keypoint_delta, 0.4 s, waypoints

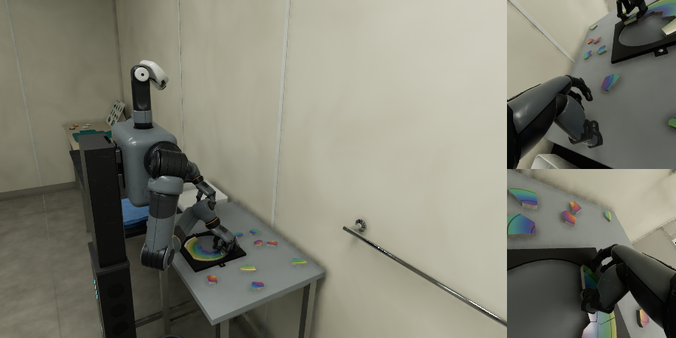R -90 839 1242, -9 100 0, 97 9 -25, 18, tips 17 22 108, 26 69 109, 6 44 64, -14 43 57. L -217 807 1605, 1 100 0, -92 1 39, 25, tips 17 -18 107, 27 -75 109, 6 -44 75, -13 -40 66. Base. Camera 854, 1 34 94, 100 -4 0

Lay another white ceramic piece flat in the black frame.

R499500496515501497486499503t505519493i499482491m500500500r500500500 L500500500496500501504500498t500500500i500500500m500500499r500500500 B500500500
